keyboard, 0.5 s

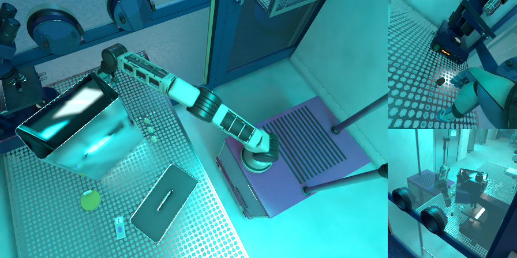R -419 880 592, 0 100 0, -100 0 -7, 62, tips 13 2 105, 18 77 106, 3 77 105, -10 77 102, -24 78 91. Camera 1887, 1 92 38, 100 -1 0

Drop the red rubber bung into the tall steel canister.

> a59 f44 s15
